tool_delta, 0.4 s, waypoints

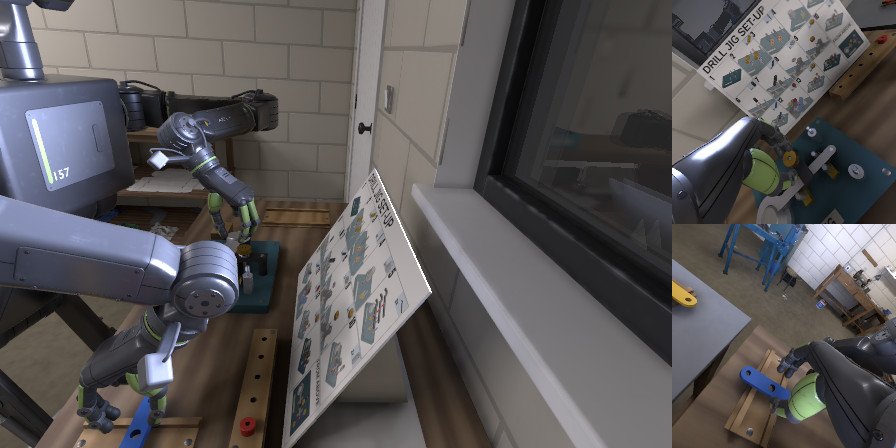R -231 424 310, 0 100 0, -100 0 -5, 37, tips 15 21 125, 24 73 125, 7 73 125, -10 40 66, -21 39 59. L -194 358 685, 1 100 -1, -98 2 21, 26, tips 15 -26 124, 24 -68 126, 7 -68 126, -10 -41 65, -22 -39 59. Base. Camera 478, 2 43 90, 100 -6 0

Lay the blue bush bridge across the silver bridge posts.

R500500500500500500501t500500500i500500500m500500500r500500500l500500500 L373427496499499443501t500500500i500499500m500499500r500501501l500500500 B500500500
